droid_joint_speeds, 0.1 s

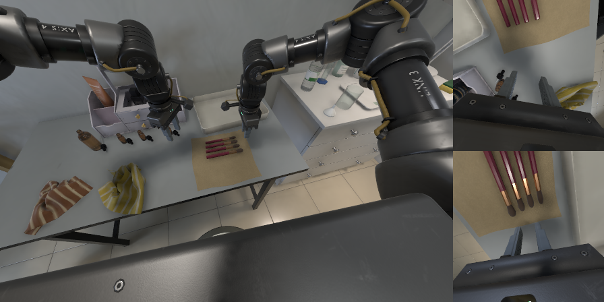R joints 106 21 -116 102 -68 11 79, 523 -172 81, 0 0 -100, 100 0 0, 27. L joints 112 12 -114 97 -69 19 55, 529 110 133, 0 1 -100, -88 47 1, 46. Torso joints 623. Base. Head -11 55. Camera 121 -14 558, 56 -11 -82, -19 -98 0

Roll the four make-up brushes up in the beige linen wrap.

[-0.04, -0.08, -0.06, -0.38, 0.02, 0.12, -0.37, 0.76, -0.20, -0.21, 0.02, -0.38, -0.03, -0.07, 0.46, 0.61, 0.000, 0.000, 0.000, 0.00, 0.00, 0.00]
